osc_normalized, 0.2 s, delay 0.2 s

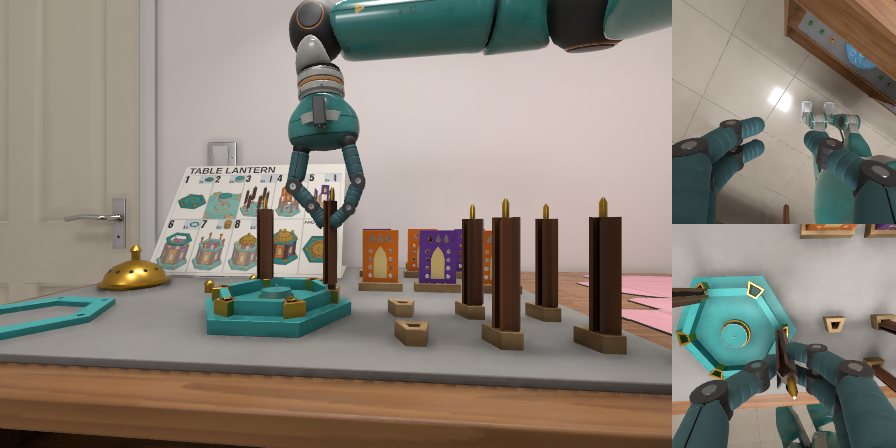R 524 -186 134, -4 -5 -100, -48 -87 7, 2, tips 0 -10 145, 12 9 146, -12 9 146. L 327 324 235, 0 0 -100, 0 -100 0, 35, tips 0 27 145, 12 -25 146, -12 -25 146. Base. Head -25 0. Camera 180 -38 123, 91 -42 0, -42 -91 0

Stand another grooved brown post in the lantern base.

[0.001, 0.000, -0.022, 0.000, 0.000, 0.000, 1.00, 0.000, 0.000, 0.000, 0.000, 0.000, 0.000, 0.000, 0.000, 0.000, 0.000, 0.000, 0.000, 0.000, 0.000, 0.000, 0.43, 0.000, 0.000, 0.000, 0.000, 0.000, 0.000, 0.000, 0.000, 0.000, 0.000, 0.000, 0.000, 0.000, 0.000]
